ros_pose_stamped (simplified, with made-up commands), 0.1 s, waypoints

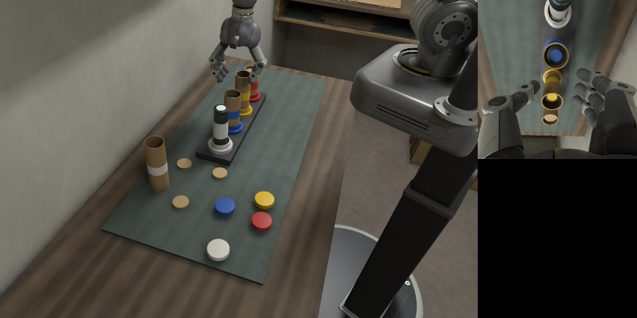R 518 142 197, 3 2 -100, 90 43 4, 67, tips 0 -46 176, 30 44 178, 0 45 178, -30 44 178. Base. Camera -108 875 720, 47 -58 -67, -75 -67 5
pose: {position: {x: 0.5185, y: 0.1422, z: 0.1972}, orientation: {x: 0.533, y: 0.846, z: 0.016, w: 0.010}}
gripper: {position: 0.0672}
thumb: {thumb_x: 0.0000, thumb_y: -0.0460, thumb_z: 0.1758}
index: {index_x: 0.0303, index_y: 0.0437, index_z: 0.1778}
middle: {middle_x: 0.0000, middle_y: 0.0446, middle_z: 0.1780}
ring: {ring_x: -0.0303, ring_y: 0.0438, ring_z: 0.1777}
base: {forward: 0.0000, left: 0.0000, turn_left: 0.000}

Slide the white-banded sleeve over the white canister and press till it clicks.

pose: {position: {x: 0.5119, y: 0.1906, z: 0.2047}, orientation: {x: 0.533, y: 0.846, z: 0.015, w: 0.008}}
gripper: {position: 0.0668}
thumb: {thumb_x: 0.0000, thumb_y: -0.0462, thumb_z: 0.1757}
index: {index_x: 0.0303, index_y: 0.0442, index_z: 0.1769}
middle: {middle_x: 0.0000, middle_y: 0.0441, middle_z: 0.1779}
ring: {ring_x: -0.0303, ring_y: 0.0446, ring_z: 0.1774}
base: {forward: 0.0007, left: 0.0000, turn_left: 0.000}
